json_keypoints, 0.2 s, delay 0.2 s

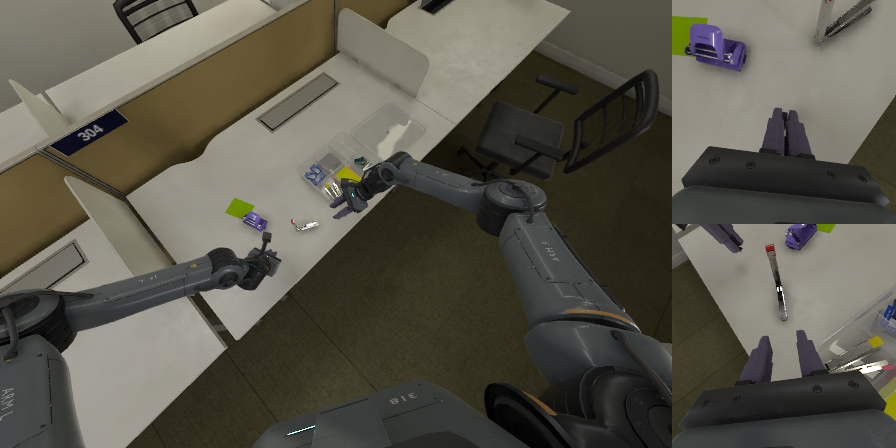R 548 -98 830, -3 71 -71, 100 4 0, 36. L 451 163 802, 44 -8 -89, -59 -77 -22, 9. Camera 214 -14 1583, 35 -9 -93, -25 -97 0
{"right": {"points": [551.5, -182.7, 915.2, 519.8, -99.3, 830.2, 575.6, -96.8, 830.2]}, "left": {"points": [397.5, 172.9, 909.1, 442.3, 151.7, 798.9, 459.2, 173.8, 805.2]}}

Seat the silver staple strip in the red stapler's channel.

{"right": {"points": [551.7, -182.9, 915.3, 520.0, -99.5, 830.3, 575.8, -97.1, 830.3]}, "left": {"points": [417.0, 147.0, 911.4, 461.8, 128.2, 800.9, 481.9, 143.5, 809.7]}}
